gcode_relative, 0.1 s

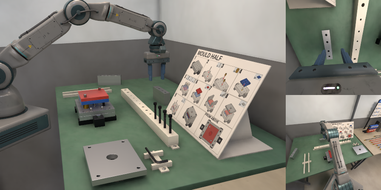R 570 -413 973, 2 3 -100, -77 64 0, 50. Base. Camera -532 -1006 1263, 82 50 -29, 51 -86 -3

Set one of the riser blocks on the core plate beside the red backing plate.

G91 G1 X4.2 Y-2.7 Z-7.6
